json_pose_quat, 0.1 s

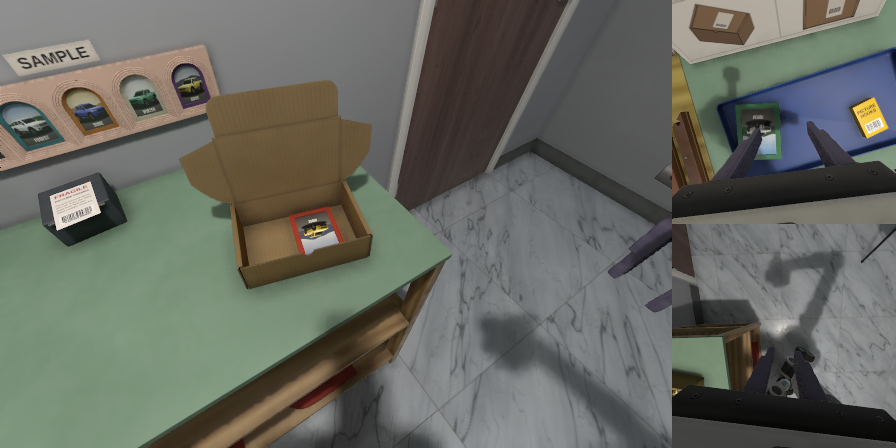R 307 -368 967, 0 -2 -100, -94 -34 1, 36. L 87 777 830, 12 5 -99, 42 -91 0, 83. Base. Head -2 50. Camera 147 -3 1283, 64 -2 -77, -4 -100 0
{"right": {"position": [0.307, -0.368, 0.967], "rotation": [0.009, 0.819, -0.573, 0.005], "gripper": 0.036}, "left": {"position": [0.087, 0.777, 0.830], "rotation": [0.013, -0.975, -0.214, -0.066], "gripper": 0.083}, "base": [0.000, 0.000, 0.000], "head": [-0.037, 0.874]}

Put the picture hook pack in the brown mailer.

{"right": {"position": [0.307, -0.368, 0.968]}, "left": {"position": [0.092, 0.766, 0.828], "rotation": [0.011, -0.972, -0.226, -0.061], "gripper": 0.078}}
